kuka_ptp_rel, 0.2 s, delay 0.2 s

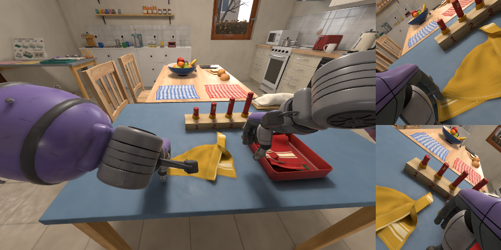R joints 141 67 -85 137 -111 85 -108, 478 -190 89, 1 0 -100, 100 0 1, 40, tips 15 19 124, 21 74 125, 4 74 125, -12 75 122. L joints 147 34 -109 136 52 -84 108, 480 50 17, 8 0 -100, -100 -1 -8, 44, tips 15 -14 124, 21 -73 125, 4 -73 126, -13 -74 121. Torso joints 204. Base. Camera 234 -4 340, 82 -4 -57, -5 -100 0

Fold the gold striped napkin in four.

R: PTP_REL {A1 -1.50, A2 -2.71, A3 -0.74, A4 0.50, A5 -2.30, A6 0.66, A7 3.25}
R: GRIP(40.3)
L: PTP_REL {A1 -0.26, A2 0.01, A3 0.50, A4 -1.30, A5 2.17, A6 0.95, A7 -1.56}
L: GRIP(36.6)
L: SET_thumb({thumb_x 0.1, thumb_y -2.1, thumb_z 0.1})
SET_torso({t1 0.8})
